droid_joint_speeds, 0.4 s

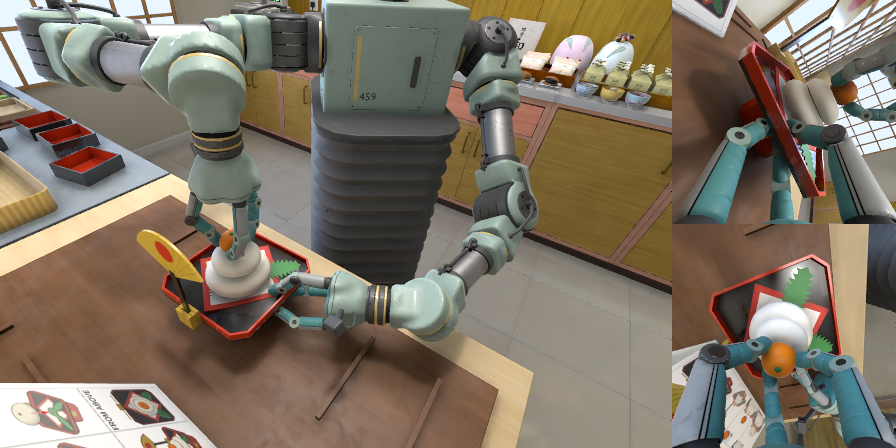R joints 97 60 -93 121 129 -111 4, 416 -291 162, 2 -1 -100, -7 100 -1, 35, tips 0 -25 145, 4 19 142, -32 -3 144. L joints 52 2 -68 60 -65 62 -107, 462 -229 78, -26 -96 -12, -3 -12 99, 1, tips 0 8 144, 6 -7 147, -3 -7 146. Torso joints 344. Base. Camera 816 -183 515, -77 10 -63, 8 100 5

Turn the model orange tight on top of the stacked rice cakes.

[-0.08, 0.00, 0.11, -0.01, 0.03, -0.07, -0.58, 0.85, -0.002, -0.001, 0.000, 0.003, -0.001, 0.002, 0.000, 0.000, 0.000, 0.00, 0.00, 0.00, 0.00, 0.00, 0.00, 0.00, 0.73, 0.000, 0.000, 0.000, 0.000, 0.000, 0.000, 0.000, 0.000, 0.000, 0.000, 0.000, 0.000, 0.000]
